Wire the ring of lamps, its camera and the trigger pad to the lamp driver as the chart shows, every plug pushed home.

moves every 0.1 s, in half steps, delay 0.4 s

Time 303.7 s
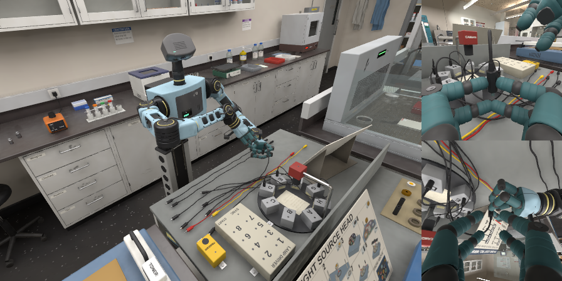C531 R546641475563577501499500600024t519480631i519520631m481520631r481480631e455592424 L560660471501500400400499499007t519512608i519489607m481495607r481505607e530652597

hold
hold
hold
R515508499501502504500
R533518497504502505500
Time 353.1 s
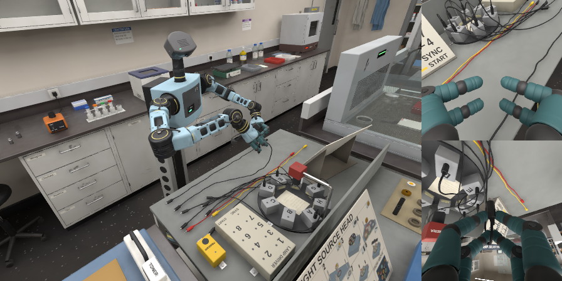C531 R553635457564577509495492600006t519489629i519511630m481504632r481495632e449601420 L566666528500558418404523516022t519519609i519481609m481481609r481519609e523633636

R488502422494514502500 L531506542539520489500
R487506424494514500500 L529508543540520488500
R488512428496514499500 L529508543540520487500
R490520432496512501500 L531508540538522487500
R491528436496512501500 L531510540539520489500
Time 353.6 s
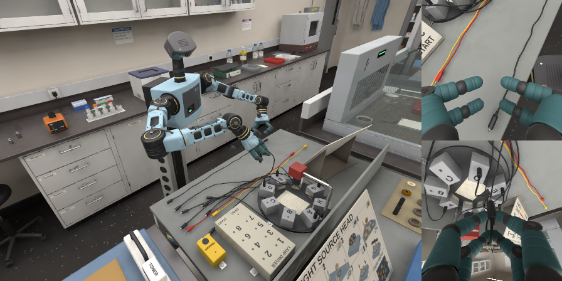C531 R552635438563577500506495600006t519489629i519511630m481504632r481495632e443600419 L573669538494579439411523538022t519519609i519481609m481481609r481519609e530629633

R491538442496512501500 L531514540539520489500
R493552449498510501500 L531518540540520488500
R493560454498510501500 L531522540538522487500
R493564454497508499500 L530524538538522487500
R492550465497508499500 L523522530532518489500
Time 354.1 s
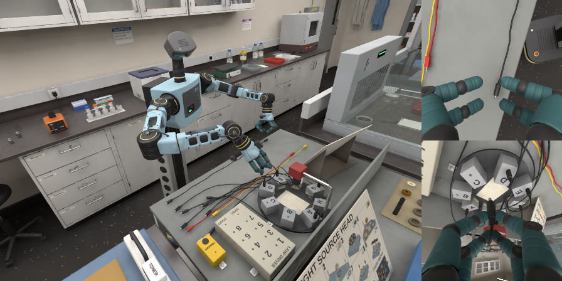C531 R550640420562578491517498599006t519489629i519511630m481504632r481495632e439601419 L581672549494595470421514560022t519519609i519481609m481481609r481519609e537625625

R494528481 L512512517
R496508495498502501500 L503504508
Rt500519490i500470481m500465474r500533476
Rt500514494i500478488m500473483r500526484
Rt500510496i500482492m500477487r500521488
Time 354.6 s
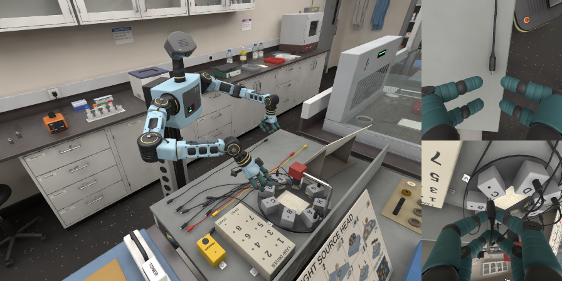C531 R549652410561578486523499597006t519489629i519511630m481504632r481495632e438604419 L587677558499600496432502573022t519519609i519481609m481481609r481519609e540624620

hold
hold
R499500503
hold
hold
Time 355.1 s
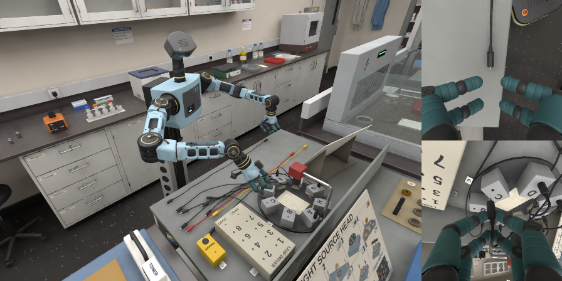C531 R549653409561578485524500597007t519488630i519512630m481504632r481494632e438604419 L588677559500600500433500574022t519519609i519481609m481481609r481519609e540624620

hold
R504514499505500496500e506500500
R508530497509500490500e504504501
R511540496511500490500
R512538498509500490500t500514494i500478488m500473483r500525484
R510530499506500494500t500516492i500474485m500470479r500529481
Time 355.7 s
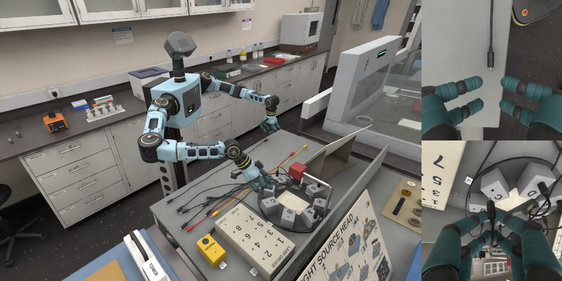C531 R549653409561578485524500597008t519488630i519512631m481504632r481494632e438605419 L588677559500600499433500574022t519519609i519481609m481481609r481519609e540624620

R510520499503500497500t500519490i500471482m500467475r500532477
R509512501i500471483m500467476
R508508499
R506504500t500516493i500474486m500470480r500529481
R506504500t500510496i500482492m500478487r500521488
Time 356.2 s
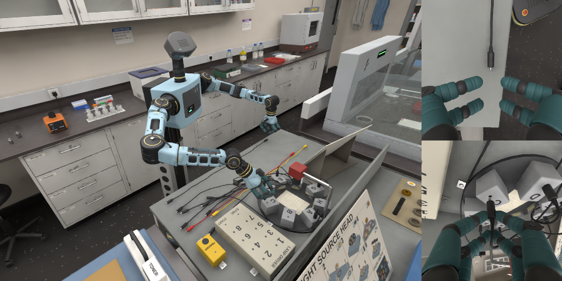C531 R552661408566575490524492597007t519488630i519512630m481504632r481494632e440606419 L588677559500600499433500574022t519519609i519481609m481481609r481519609e540624620

R506504500
R506504500t500511496
R504506501
R500506500
R496508501t500513494i500480490m500476485r500524486
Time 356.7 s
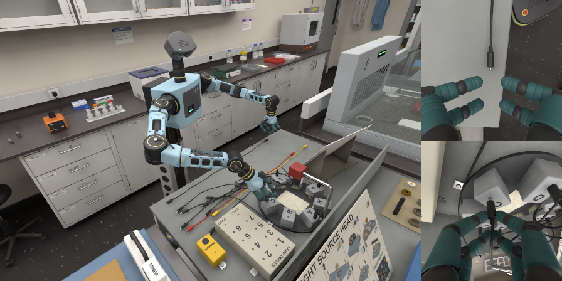C531 R554663408566575491523491597007t519488630i519512630m481504632r481494632e442608420 L588677559500600499433500574022t519519609i519481609m481481609r481519609e540624620

R496508501t500515493i500476487m500472482r500527483
R496510501t500518491i500473484m500469478r500531479
R496510501t500520490i500469481m500465475r500534476
Rt500522488i500466478m500463471r500537472
Rt500524486i500463474m500460466r500539467
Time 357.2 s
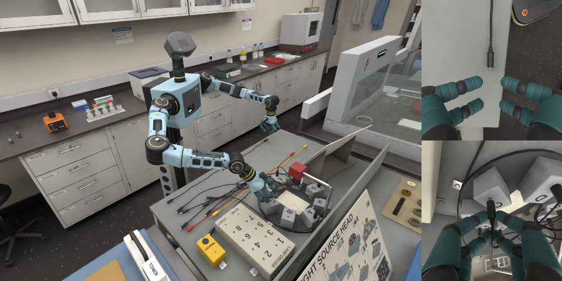C531 R555664408566575491523491597007t519488630i519512631m481504632r481494632e443608420 L588677559500600499433501574022t519519609i519481609m481481609r481519609e540624620

hold
hold
R498510501r500539468
R500516500
R500520500
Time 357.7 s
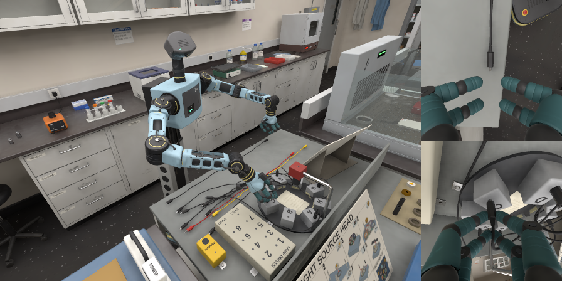C531 R554665408566575491523491597006t518489629i519512630m481503632r481494632e443608420 L588677559500600499433501574022t519519609i519481609m481481609r481519609e540624619

R500522500
hold
hold
R496508499
R496504501
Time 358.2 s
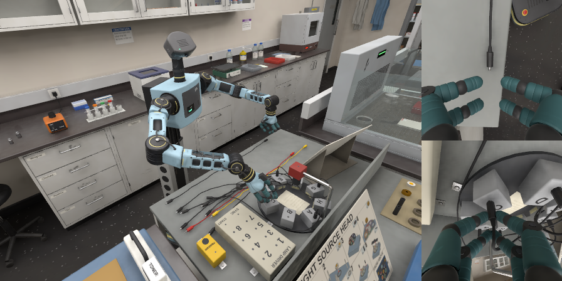C531 R555666408566575491524491597006t518490629i519512630m481503632r481494632e444609420 L588677559500600499433501574022t519519609i519481609m481481609r481519609e540624619

R496498501
R494494502
R494494502
Rt501521489i499466477m500463470r500537472
Rt501517492i499471483m500467477r500532478
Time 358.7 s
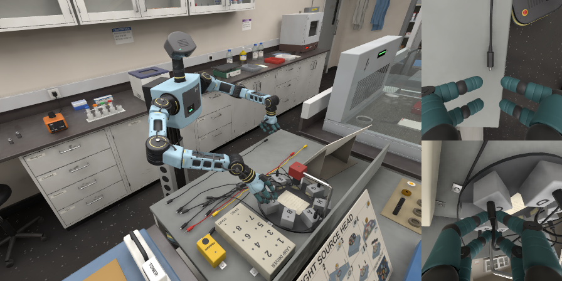C531 R555666408566575491524491597006t518489629i519512630m481503632r481494632e444609420 L588677559500600499433501574022t519519609i519481609m481481609r481519609e540624619

R496496501t500520490i499468479m500464473r500535474
R496498501t500523487i499465475m500462468r500538470
Rt500524486i499463474m500460466r500539468
Ri499463474
Ri499463474
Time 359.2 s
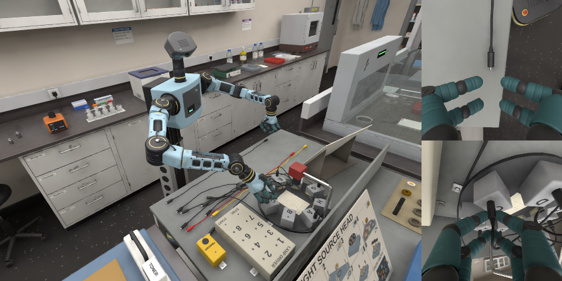C531 R554666408566575491523491597007t519489629i519512630m481504632r481494632e443609420 L588677559500600499433500574022t519519609i519481609m481481609r481519609e540624620

Ri499463474
Rt500518491i499471482m500468477r500532478 L498502501
Rt500506497i500489495m500488494r500512494 L494520494500502500500
Rt500499500i500501500m500501500r500499500 L488538489
Rt500497500i500503500m500503500r500497500 L485546488502502499500
Rt500496500i500505500m500505500r500495500 L489544491
Rt500490501i500509500m500515499r500487499 L494538494
Rt500492501r500489499 L495532497
R494498502t500497501i500503500m500510499 L498524501
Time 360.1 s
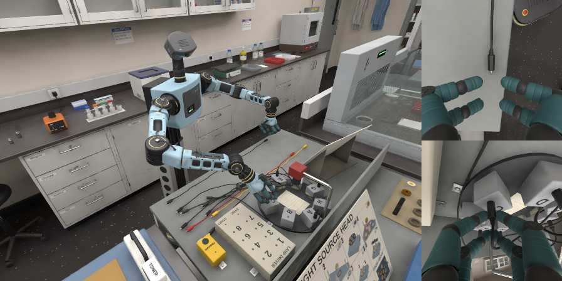C531 R554666408566575491524491597009t519488630i519513631m481505632r481493632e443609420 L587681558500600500433500575022t519519609i519481609m481481609r481519609e540625619

R489496504i500499500 L498520501
R481490506 L498516501
R477482506 L498514501
R472466505
R468450506
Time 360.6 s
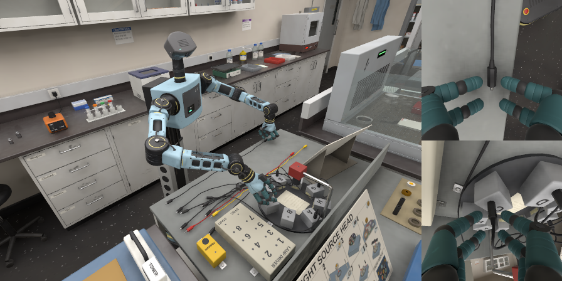C531 R554666408566575491524491597027t519479631i519522631m481519632r481481631e443609420 L586689556500600501434500575022t519519609i519481609m481481609r481519609e539628617

R465432508
R465426508
R475444506 Lm500500501r500501501
R487472504 Lt500501501
hold
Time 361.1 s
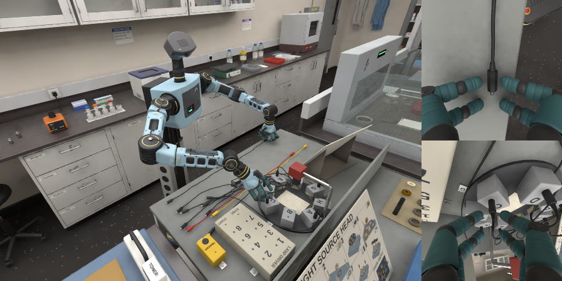C531 R549661409566575491524491597024t519480631i519520631m481520631r481480631e437606419 L586691556500600500434500575021t519519609i519481609m481481609r481519609e539629616

hold
hold
Lt500496500i500504500m500505500r500495500
hold
Lt500495500i500505500m500505500
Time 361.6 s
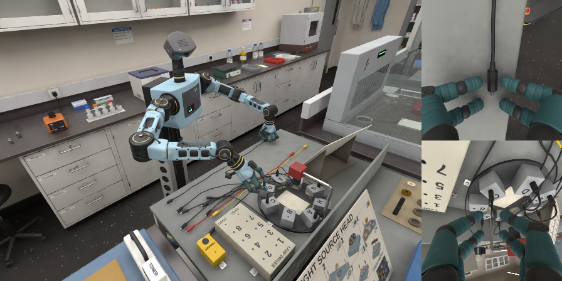C531 R544651409566575491524491597024t519480631i519520631m481520631r481480631e431603419 L586691556500600500434500575021t519519609i519481609m481481609r481519609e539629616

Lt500496501i500504501m500504501r500496501
Lt500496501i500504501m500504501r500496501
Lt500501501i500499501m500504501r500496501
Lm500505500r500495500
Lm500505500r500495500
Lm500505500r500495500
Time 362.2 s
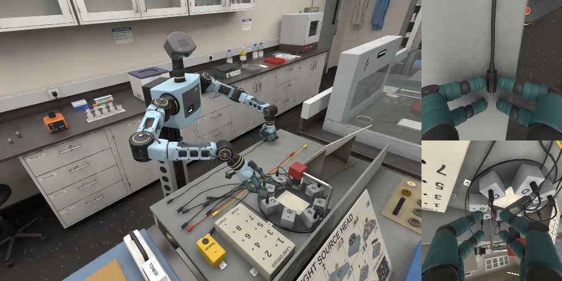C531 R544651409566575491524491597024t519480631i519520631m481520631r481480631e431603419 L586691556500600500434500575011t519513608i519486608m481487608r481514608e539629616

L497504503t500499499i500502499m500501499r500499499
Lt500496498i500506497m500505496r500495496
Lt500493495i500511493m500509492r500491492
Lt500493496i500511493m500510492r500490492
Lt500493496i500511493
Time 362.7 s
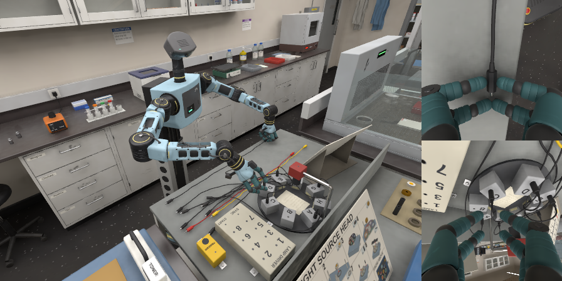C531 R544651409566575491524491597024t519480631i519520631m481520631r481480631e431603419 L586691556500600500434500575011t519513609i519486608m481493609r481507609e539629616

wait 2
R495492542500494500500 L499490503
R494488582498486501500 L499480503
R490484609496480501500 L498470501496500501500
R490484615496478501500 L496468499492496503500
R490484615496478501500 L492466494485492505500
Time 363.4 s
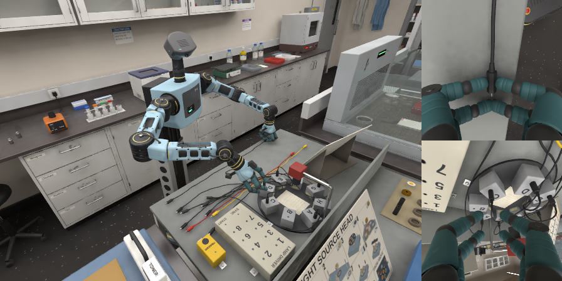C531 R544651409566575491523491597024t519480631i519520631m481520631r481480631e431603419 L586692556500600500434500575007t519512607i519488607m481495607r481505607e539629616

R490486615496478501500 L488466489477488508500
R491486617496478501500e523498499 L486464484469484508500
R491486617499478503500 L485464480465480510500e489494531
R490486615499478503500 L482466479463480510500
R490486615499478503500 L479468475462480513500
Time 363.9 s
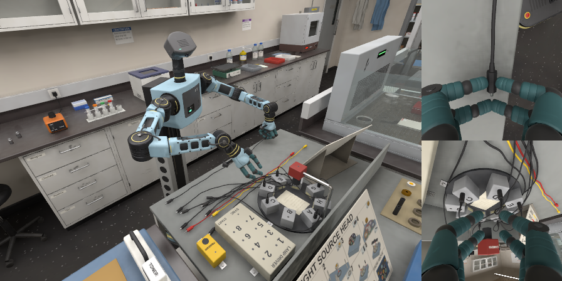C531 R542648431566575498510494599024t519480631i519520631m481520631r481480631e430602419 L585686555499600496432502573007t519512608i519488608m481495607r481505607e539628618

R490486613496480501500 L478472474462478513500
R490486613496480501500 L479472469462478513500
R490486613496478501500 L479474469461478511500
R490486613496478501500 L476474468460480512500
R490486613496478501500 L476474468460480512500
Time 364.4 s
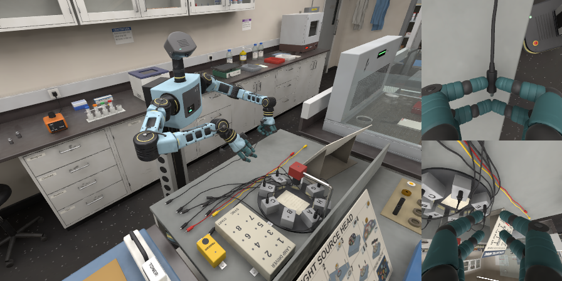C531 R539644460564576507492497600024t519480631i519520631m481520631r481480631e438603419 L581678549494594467421516559007t519512608i519488608m481495607r481505607e535627627

R490486607498480501500e573502517 L476474468461480511500
R491490575498486501500 L478474467461478511500
L476476466462478513500
L474476460462480513500
L469478453461480511500
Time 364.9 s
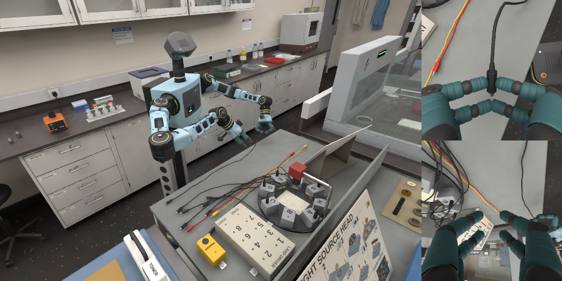C531 R537642483562577514478500598024t519480631i519520631m481520631r481480631e450605421 L577672542494581442411523541007t519512608i519488608m481495607r481505607e530629632

L465482446461480511500
L461486439461478511500
L459488434461478511500
L455490429461478511500
L454492427461480511500
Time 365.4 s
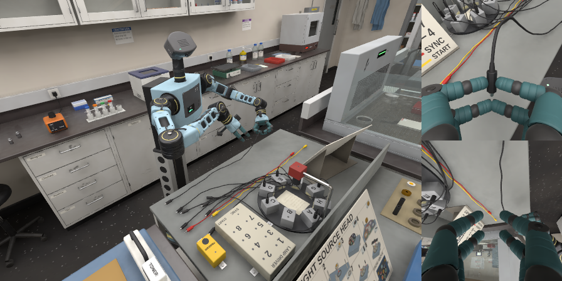C531 R536641493561578517472501596024t519480631i519520631m481520631r481480631e457604423 L572666532499560420404523518007t519512607i519488608m481495607r481505607e524632636

L452492426461480511500e466552467
L452492426461478511500e463554460
L452492426461478511500
L454492427463480510500
L455492429467482509500
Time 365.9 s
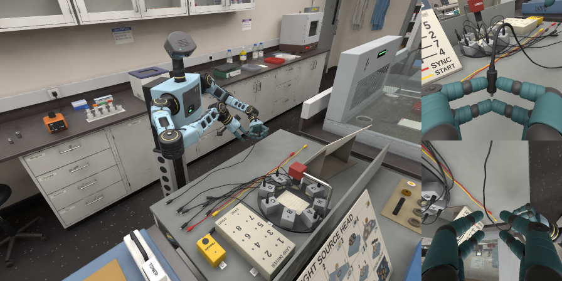C531 R537641493561578517472501596024t519480631i519520631m481520631r481480631e457604422 L564663517510535407401517496007t519512607i519488608m481495607r481505607e517642633

L459494434475486506500
L464496443482490504500
L475498464490494501500
L487500486
hold
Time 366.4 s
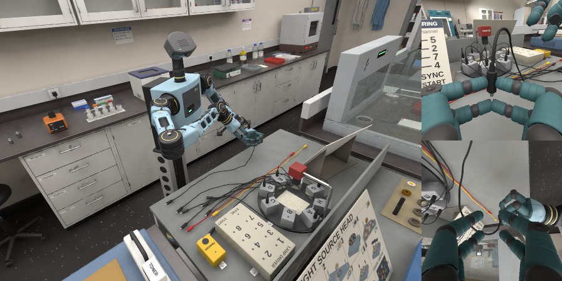C531 R536641493561578517472501596024t519480631i519520631m481520631r481480631e457604423 L555661500523508403403504477007t519512607i519488608m481495607r481505607e508654622

hold
hold
L498498501
hold
hold
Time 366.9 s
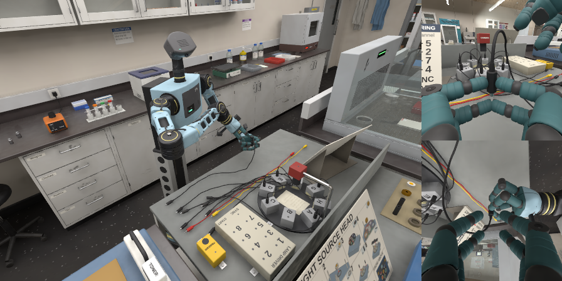C531 R536641492561578517472500596024t519480631i519520631m481520631r481480631e457604423 L550661492528501404404500472007t519512607i519488608m481495607r481505607e503659615

hold
hold
hold
hold
hold
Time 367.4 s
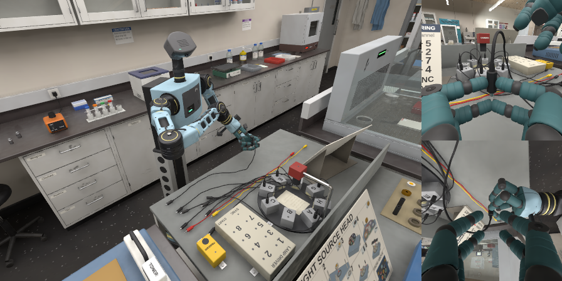C531 R536641492561578517472500596024t519480631i519520631m481520631r481480631e457604422 L550660492528501404404500472007t519512607i519488608m481495607r481505607e503659615

hold
R516508503507500502500
R532518506511500502500
R543524509514500504500
R543526509513500502500
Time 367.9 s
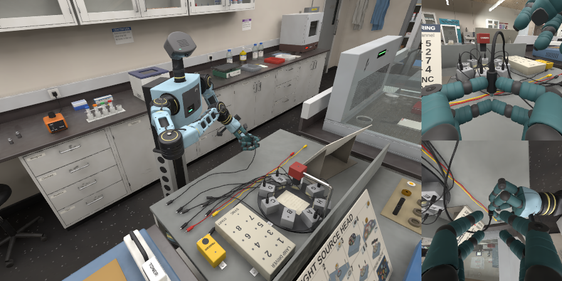C531 R536641492561578517472500596024t519480631i519520631m481520631r481480631e457604422 L550660492528501404404500472007t519512607i519488608m481495607r481505607e503659615

R539522508511500501500
R532520508509500501500
R528516507
R523512507
R522510507
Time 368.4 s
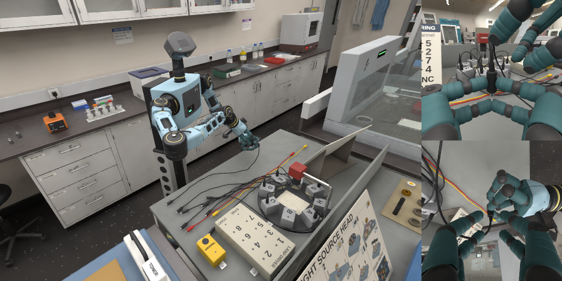C531 R544645494559577524472492596024t519480631i519520631m481520631r481480631e460607424 L550661492528501404404500472007t519512607i519488608m481495607r481505607e503659614

R518510509
R511506507
hold
hold
R498500501
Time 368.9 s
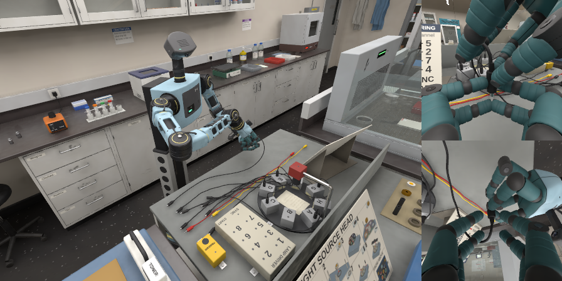C531 R551649495558577526472488595024t519480631i519520631m481520631r481480631e465610426 L550661492528501404404500472007t519512608i519488608m481495607r481505607e503659615

hold
hold
hold
hold
hold
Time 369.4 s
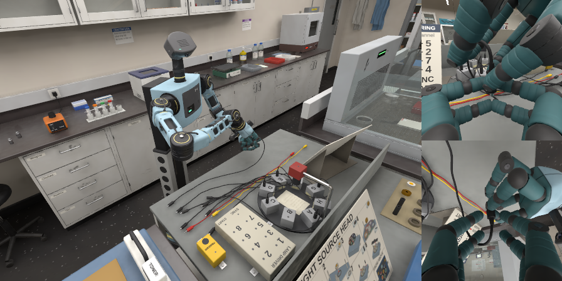C531 R552649496558577526472489595024t519480631i519520631m481520631r481480631e466610427 L550660492528501404404500472007t519512608i519488608m481495607r481505607e503659615

Rm500498500r500501500
Rt500504500i500496500m500494500r500505500
hold
Rt500504500i500496500m500494500r500505500
Rt500504500i500496500m500494500r500505500
Rt500504500i500496500m500494500r500505500
Rt500504500i500496500m500494500r500505500
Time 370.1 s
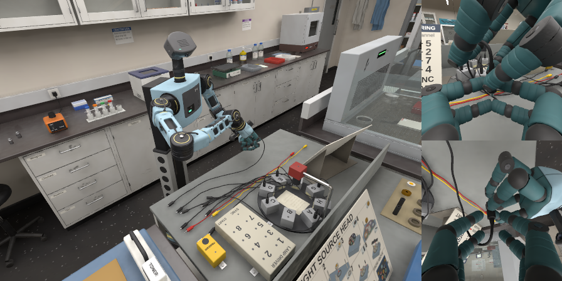C531 R552649496558577526472489595022t519481631i519519631m481518631r481481631e466610427 L550660492528501404404500472007t519512608i519488608m481495607r481505607e503659615

Rt500499500i500496500m500494500r500505500
Rt500499500i500501500m500494500r500505500
Rm500494500r500505500
Rm500494500r500505500
Rr500506499
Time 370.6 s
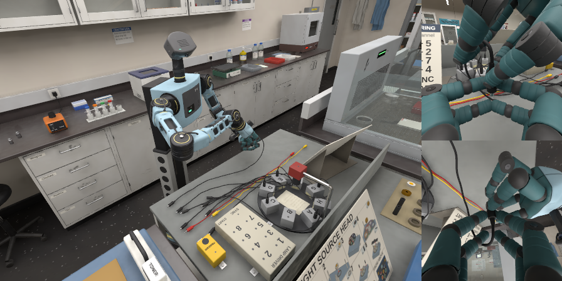C531 R552649496558577526472489595011t519486631i519514631m481510631r481488631e466610427 L550660492528501404404500472007t519512608i519488608m481495607r481505607e503659615

Rr500507499
Rt500501500i500499500m500495498r500505498
Rt500512495i500482493m500479488r500520489
Rt500505500i500495500m500495498r500508498
Rt500504498i500493497m500487494r500512495
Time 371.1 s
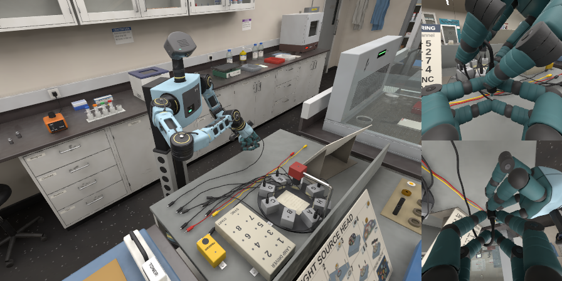C531 R552649496558577526472489595013t519485631i519515631m481505633r481492632e466610427 L550660492528501404404500472007t519512608i519488608m481495607r481505607e503659615

Rt500515493i500478488m500473483r500527484
Rt500525486i500464476m500461469r500539470
Rt500527485i500462473m500459465r500542466
Rt500526485
hold
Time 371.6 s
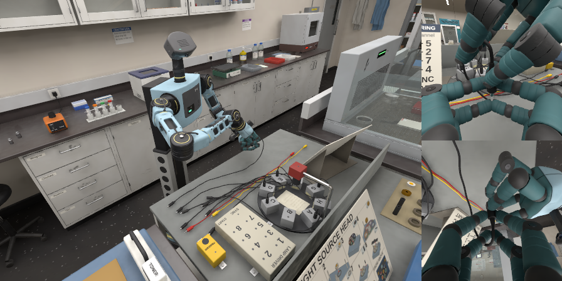C531 R552649496558577526472489595010t519487631i519513631m481505633r481493633e466610427 L550660492528501404404500472007t519512608i519488608m481495607r481505607e503659615

Rt500520489i500469481m500465474r500534475
Rt500514493i500477488m500473482r500527483
Rt500512495i500481491m500477486r500523487
Rt500512495 Lt500497498i500505497m500504497r500496497
Lt500501500i500499500m500499500r500501500
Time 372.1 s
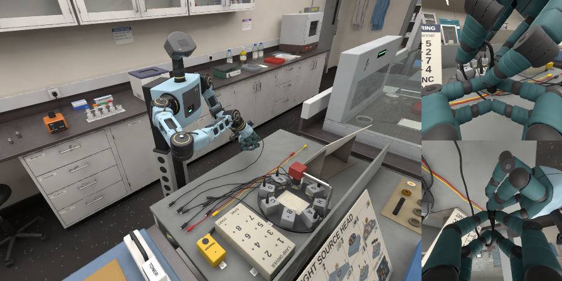C531 R552649496558577526472489595007t519489630i519512630m481504633r481494632e466610427 L550660492528501404404501472007t519512608i519488608m481495607r481505607e503659615

Lt500502500i500498500m500498500r500502500
Lt500504500i500496500m500496500r500504500
Lt500507500i500492500m500489500r500510500
Lt500508501i500492501m500489501r500510501
Lt500503501i500497501r500508501
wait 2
Lt500499500
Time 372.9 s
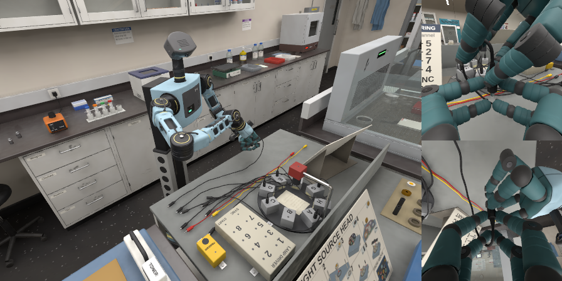C531 R552649496558577526472489595008t518488630i519512631m481504633r481494632e466610427 L550660492528501404404500472016t519517608i519484608m481490608r481510608e503659615

hold
Lr500501500
R498496501 L498502501
R498492501 L499506503
R498488501 L497512503e544478517
R499486503 L494516508e563464525
R499482503 L493514523e562458534
R499480503 L491510537e544460542
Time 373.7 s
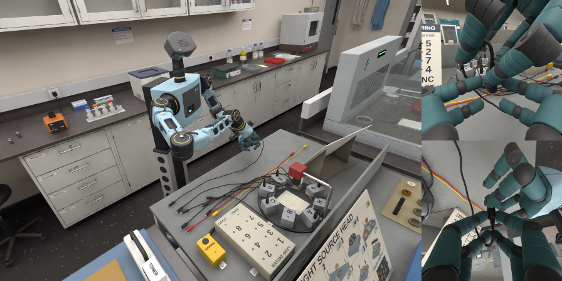C531 R552649496558577526472489595008t518488630i519512631m481504633r481494632e466610427 L550661492528500404404500472022t519519609i519481609m481482609r481519609e504658615

R498478501 L484504554e526460552
R498478501 L479496568
R499478479500504500500 L485492573508504499500
R505478446498512501500 L494488563521510499500e445496550
R510476416496518501500 L505488558533514497500e418520532
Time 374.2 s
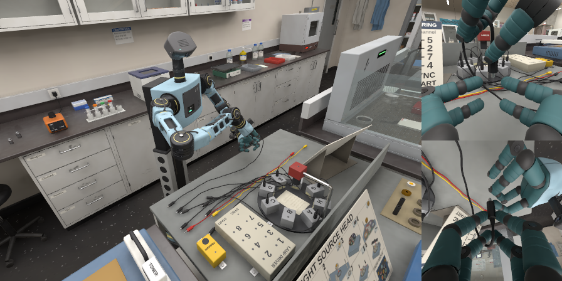C531 R552646496558577526472489595008t518488630i519512631m481504633r481494632e466609427 L549664495528501404404500472022t519519609i519481609m481482609r481519609e513652621

R509476402496522499500 L510488560539514497500
R508476400497522499500 L517492562543512496500
R510478399498522501500 L519492561543512496500
R513480401496522501500 L518490559543514496500
R513484401496524501500 L518488559543514496500
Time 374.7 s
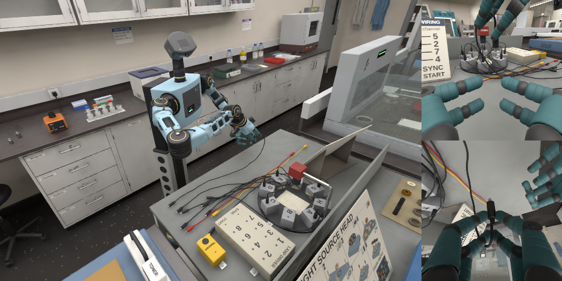C531 R553641488559577522478489597008t518488630i519512631m481504633r481494632e463606425 L547663510524511403403503477022t519519609i519481609m481482609r481519609e507648634

R511488401496524499500t500514494i500479489m500474484r500525485e478488493 L515486558543514496500
R508492400496524499500t500512495i500481491m500476486r500523487e478486493 L515486558543514496500
R508496398496522499500 L515484558543516496500
R510498397496522501500 L516486560542516499500
R510498397496524501500t500515493i500477488m500472482r500527483 L518484559542514499500
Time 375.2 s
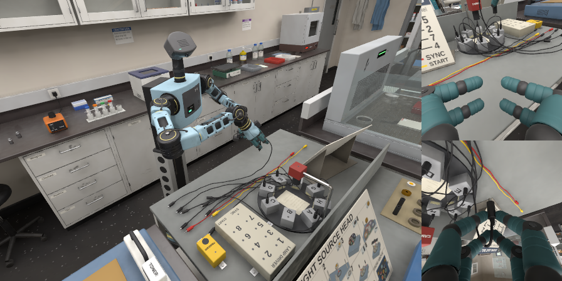C531 R556637465562578510495491599008t518488630i519512631m481504633r481494632e456603422 L551661524514542410401512489022t519519609i519481609m481482609r481519609e509639642

R510498399496524501500t500514494i500479489m500474484r500525485 L518484559544514498500
R510498399496524499500t500516493i500475487m500471481r500529482 L517484557543516496500
R510498399496524499500t500519491i500472484m500467477r500532478 L515484558543516496500
R510500399496522499500t500521489i500468480m500464473r500535474 L515484558543514496500
R509504402496522499500t500523487i500465477m500461469r500538471 L517482557543514496500
